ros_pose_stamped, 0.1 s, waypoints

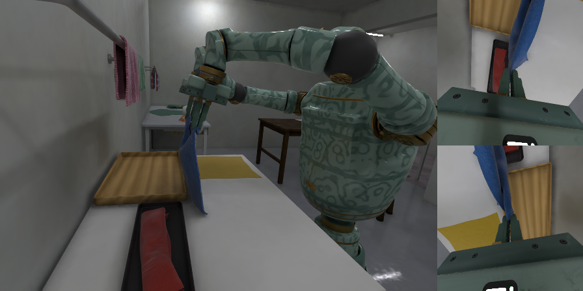R 607 -107 265, 26 6 -96, 97 0 26, 4. L 607 83 274, 25 -6 -96, -97 -1 -25, 4. Base. Camera 693 702 386, -23 -94 -26, -97 22 6
right_pose: {position: {x: 0.6073, y: -0.1068, z: 0.2654}, orientation: {x: 0.697, y: 0.705, z: 0.115, w: 0.071}}
right_gripper: {position: 0.0044}
left_pose: {position: {x: 0.6067, y: 0.0834, z: 0.2741}, orientation: {x: -0.701, y: 0.700, z: -0.114, w: 0.068}}
left_gripper: {position: 0.0045}
base: {forward: 0.0000, left: 0.0000, turn_left: 0.000}

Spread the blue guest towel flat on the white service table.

right_pose: {position: {x: 0.5931, y: -0.1082, z: 0.2446}, orientation: {x: 0.696, y: 0.704, z: 0.121, w: 0.076}}
right_gripper: {position: 0.0055}
left_pose: {position: {x: 0.5925, y: 0.0815, z: 0.2568}, orientation: {x: -0.701, y: 0.699, z: -0.118, w: 0.074}}
left_gripper: {position: 0.0055}
base: {forward: 0.0000, left: -0.0001, turn_left: 0.000}
